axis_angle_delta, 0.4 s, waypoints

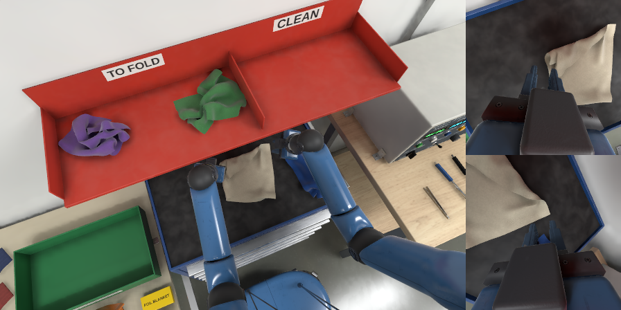R 633 -151 85, 48 13 -87, 81 -45 38, 26. L 636 92 83, 44 -25 -86, -51 -86 0, 26. Base. Camera 238 157 991, 42 -14 -90, -37 -93 -2

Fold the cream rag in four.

right position: -1.6 0.9 -0.2; rotation: 0.82 0.58 0.00 4.3; gripper: 2.9
left position: -1.1 -0.1 -0.4; rotation: 0.02 0.04 -1.00 10.5; gripper: 2.4
